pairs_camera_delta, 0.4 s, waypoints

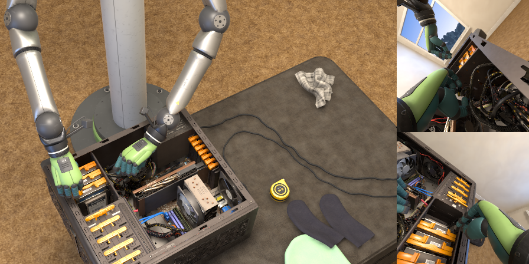R -356 167 1730, -2 59 81, 44 73 -52, 0, tips 11 49 120, 23 47 124, 3 55 127, -13 51 122, -27 53 110. L -218 136 1849, -18 84 51, 78 -20 60, 16, tips 18 -25 106, 17 -68 107, 6 -43 74, -10 -40 66, -22 -39 60. Camera 2211, 5 -57 -82

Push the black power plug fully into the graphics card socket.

R: thumb thumb_x=+1 thumb_y=-2 thumb_z=+1 index index_x=+1 index_y=+3 index_z=+1 middle middle_x=+1 middle_y=-2 middle_z=-1 ring ring_x=+0 ring_y=+0 ring_z=+0 little little_x=+0 little_y=+0 little_z=+0 | L: position x=+0 y=+2 z=+1 rotation rx=-0.1 ry=+0.3 rz=+0.3 grip=-7 thumb thumb_x=+0 thumb_y=-4 thumb_z=-1 index index_x=+0 index_y=+4 index_z=-1 middle middle_x=+0 middle_y=+0 middle_z=-2 ring ring_x=+0 ring_y=+0 ring_z=-1 little little_x=+1 little_y=+0 little_z=+0
